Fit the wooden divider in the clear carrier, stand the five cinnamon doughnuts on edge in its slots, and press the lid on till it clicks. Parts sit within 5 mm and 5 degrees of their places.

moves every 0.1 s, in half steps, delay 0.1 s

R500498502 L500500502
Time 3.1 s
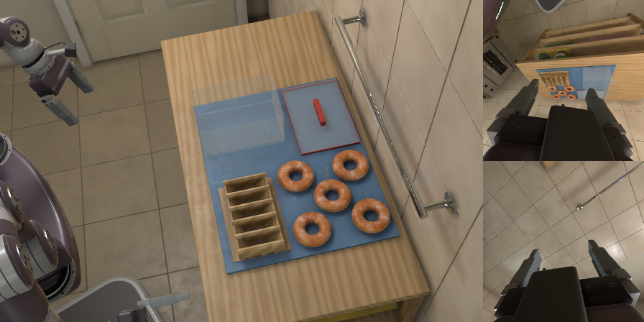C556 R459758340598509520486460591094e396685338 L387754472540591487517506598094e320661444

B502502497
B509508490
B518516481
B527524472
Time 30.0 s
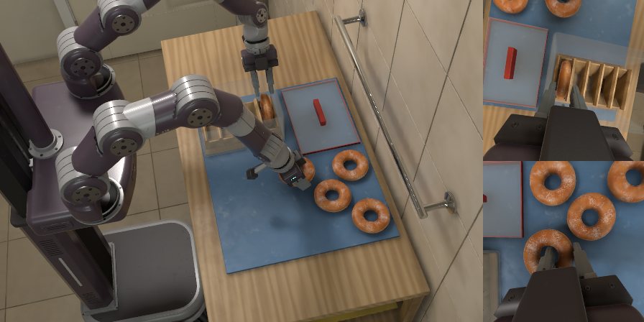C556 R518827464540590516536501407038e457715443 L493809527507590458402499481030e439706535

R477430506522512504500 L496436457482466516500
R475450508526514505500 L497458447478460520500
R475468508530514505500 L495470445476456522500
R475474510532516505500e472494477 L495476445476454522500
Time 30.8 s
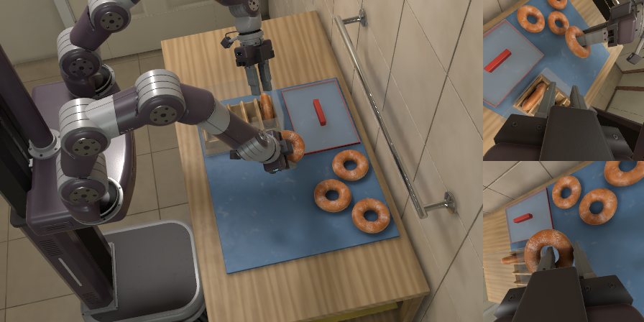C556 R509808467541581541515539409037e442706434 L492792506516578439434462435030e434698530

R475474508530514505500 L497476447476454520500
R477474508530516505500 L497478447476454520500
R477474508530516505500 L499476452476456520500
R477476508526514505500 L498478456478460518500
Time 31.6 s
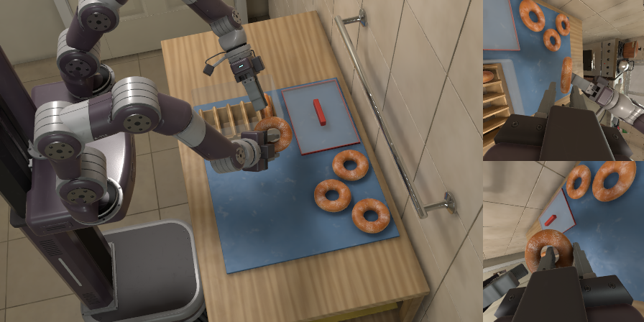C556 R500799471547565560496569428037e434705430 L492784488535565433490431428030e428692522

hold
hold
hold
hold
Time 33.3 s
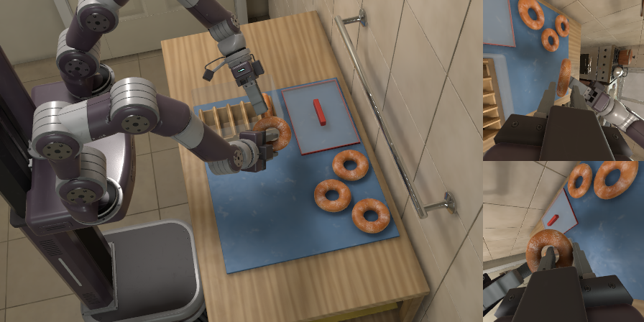C556 R500798471547564561495571430036e434705429 L493785484536564432495428430036e429693521

L513524473
L506512484498500500500
hold
hold
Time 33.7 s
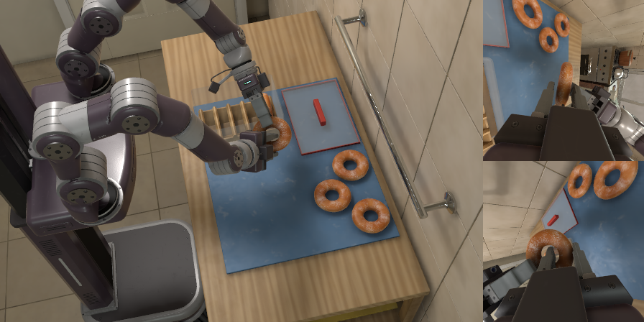C556 R500798471547564561495571430036e433705429 L496790480536563432495428431036e434697518

L498498500
hold
L498498500500500500497
L498498500500500500496
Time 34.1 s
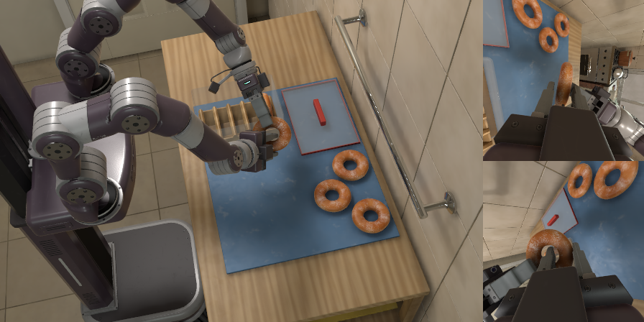C556 R500798471547564561495571430036e433705429 L496790480536563432495428431035e434697518

L498498500500500500497
hold
L498498500500500500497
hold
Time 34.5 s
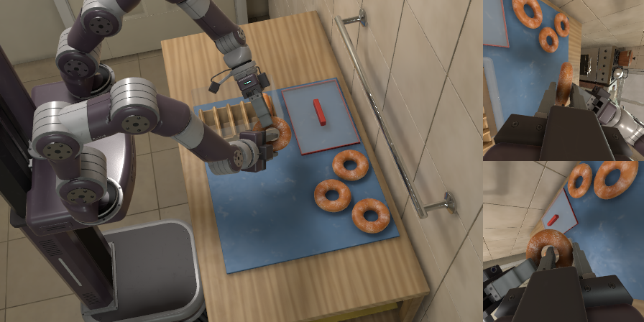C556 R500798471547564561495571430036e433705429 L496790480536563432496428431027e434697518

L498498500500500500497
hold
L496498500500500500497
hold
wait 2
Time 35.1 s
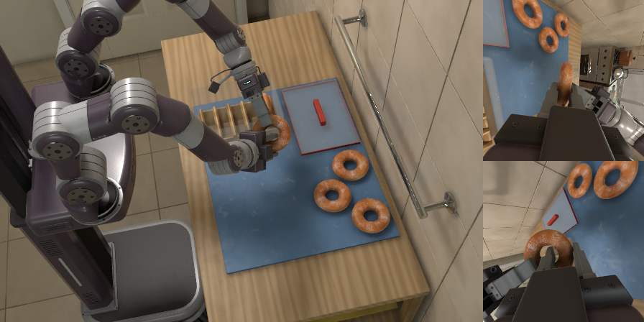C556 R500798471547564561495571430037e433705429 L496790480536563432496428431025e434697518

hold
R498498500500500500523
hold
L498500498500500500496
R500496504 L498502498500500500508
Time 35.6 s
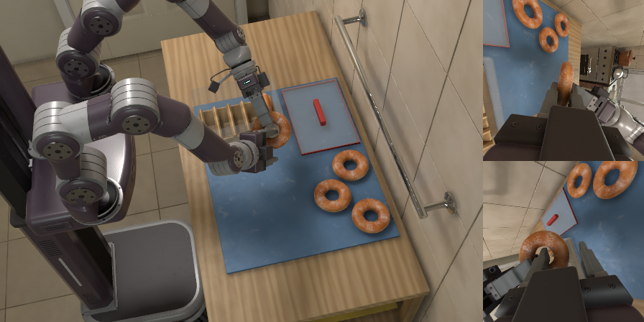C556 R500798470547564562495571430060e434705429 L496790480536563432496428431024e433697518

L498498500500500500508
hold
R496498500
R489488491 L498498500500500498508
R482476478
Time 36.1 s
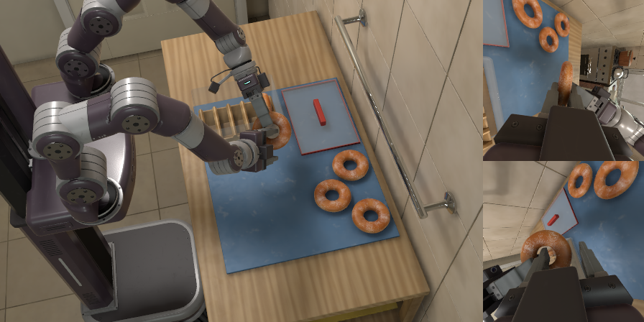C556 R500798471547564561495571430060e433705429 L496790479536563432496428431022e434697518

R483472466494500499500
R492478457488498499500
R512494461482494498500 L495498510504508496500
R531514469476490498500 L492500523511518491500
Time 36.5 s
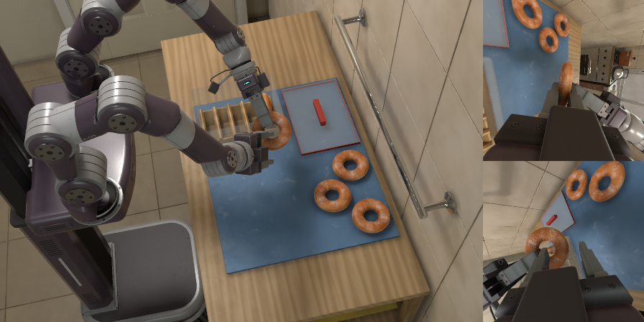C556 R497794464547566559496568427060e429700426 L496790479537563432495428431022e434697518

R541526476472490497500 L488500537515530487500
R541526476470492497500 L484500543518538484500
R539524476470492497500 L481500548522540482500
R539524474470492497500 L479498548522542480500
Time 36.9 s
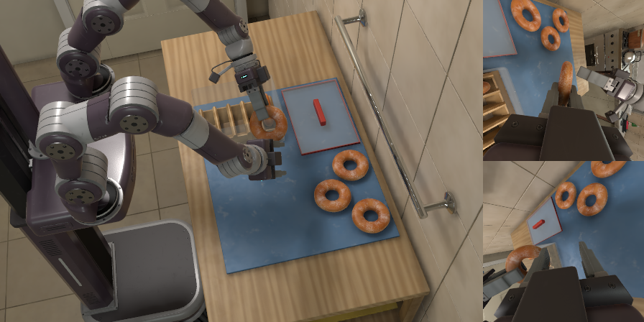C556 R506799457544577547503551414060e438701427 L493790488527568432470439427022e433697523

R541524474470492495500 L481498548522544480500
R541524474472492495500 L483500549524542480500
R543524474472492497500 L483500551524542480500
R543524474470492497500 L481500550522542482500
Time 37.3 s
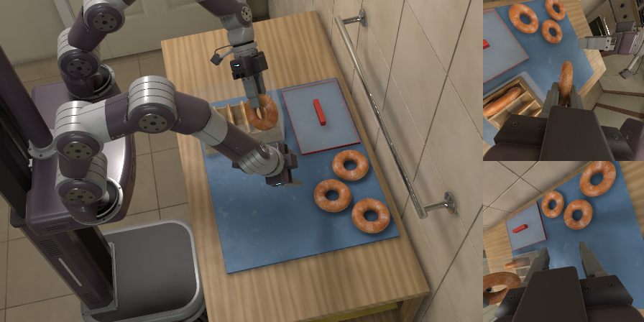C556 R514804452543584534509534406060e444703428 L490790497519575436443455431022e432696526

R541524474470492495500 L483500551522542482500
R541526474470492495500 L483500553524544480500
R545534476472492495500 L483500551524544480500
R548544481476492496500 L485498551522542480500
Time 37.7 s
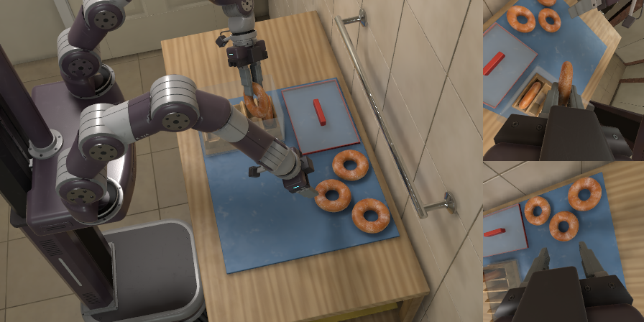C556 R523810447542589518516513402060e454706431 L486791508511582444418475448022e431695529

R541550490484496498500 L485498547522538482500
R530550497492498499500 L486500541520534484500
R520540502496500498500 L489498533515528487500
R512530503 L491498525511522491500
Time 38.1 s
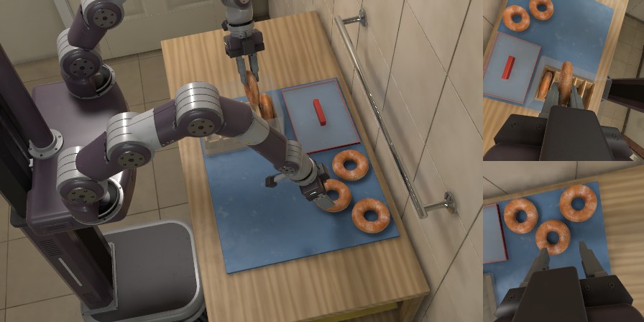C556 R532821444542590509520501402060e463716433 L484791518508589454404494471022e429694531

R506516503 L495498514507512495500
hold
L496498500
hold
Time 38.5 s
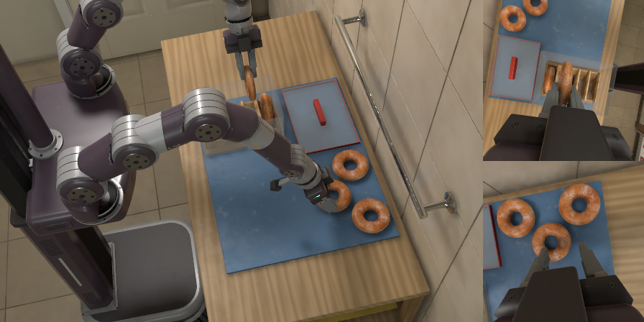C556 R535825445543590508519500402060e465720434 L483791522508591458402499481022e428693531

hold
hold
R508520501500500500497 L498514500
R516540504 L498532502500500502500
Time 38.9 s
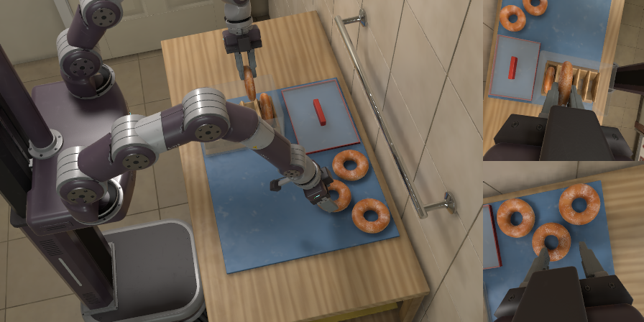C556 R535825445543590509519500402060e465720434 L483791522508591458402499481022e428693531

R520546504502500498497 L498550502
R520540504 L500560500
R516534504500500498497 L498564500
R512528503 L496564500
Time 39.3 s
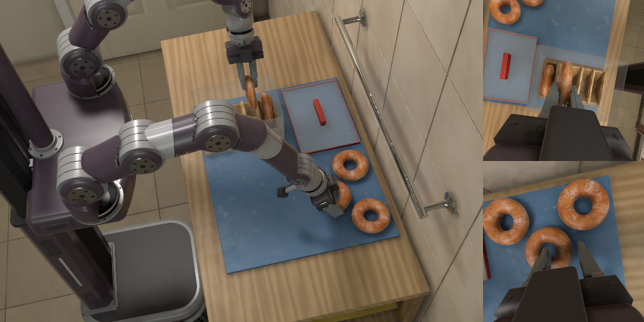C556 R540836446543590509519501402051e470732434 L483805522506590458402498481022e435700533

R506516503500500500497 L496556500502500498500
L498546500
R498498500500500498497 L498540500
L496540500
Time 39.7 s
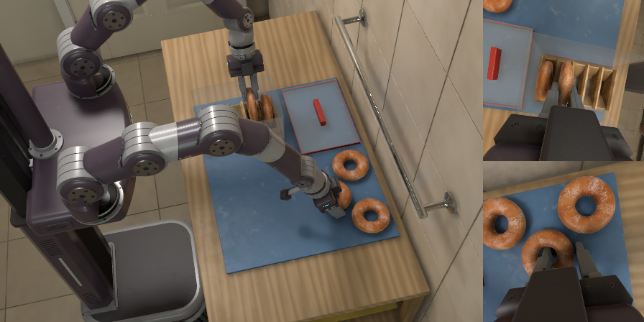C556 R541839446544590509519500402045e470734434 L482816522506591458402498482022e440707534

R498498500500500500497 L498536500
L498530500
R498498498500500500497 L498516500
L498504500
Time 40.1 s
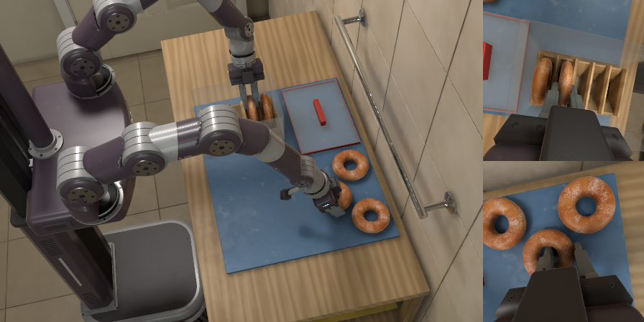C556 R541839446543590509519500402041e470734434 L482823522507591458402499481022e442712535

hold
hold
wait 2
L498498500500500500514
L498498500500500500509
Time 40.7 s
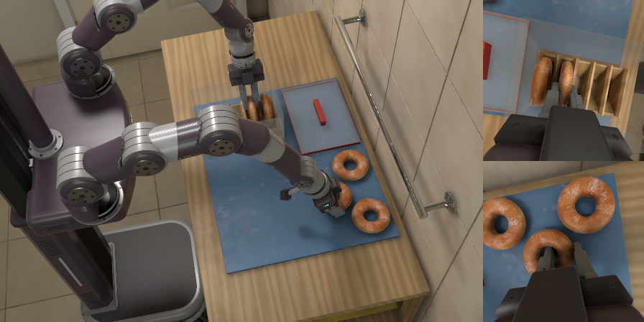C556 R541839446543590509519500402040e470734434 L483823522507591459402499481022e442712535

R498498500500500500497
hold
R498490500 L498492502
R498470500 L495470510
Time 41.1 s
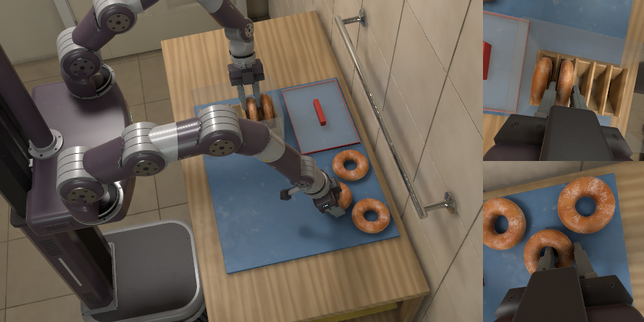C556 R541838446543590509519500402040e470734434 L483823522507591459402499481031e442711535

R496448500 L494442516
R494428499 L495416510
R490416503504500500500 L498406496496494504500
R477416512514504501500 L501422474487478511500
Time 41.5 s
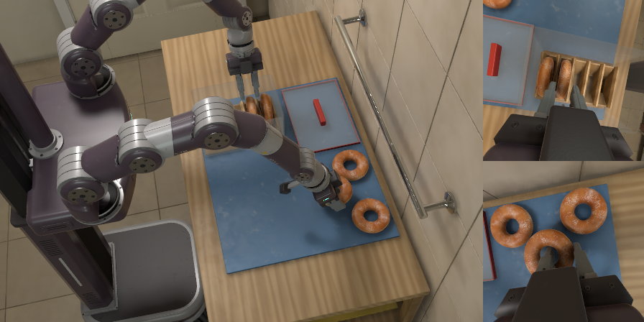C556 R540826446544589509519501402039e466722434 L482809524507591458402499480031e435701535

R462430522522506502500 L508442459480464516500
R451450529528508503500 L511458451478458520500
R446466533530510503500 L511470449476456522500
R444472533530510503500 L509474449476456522500
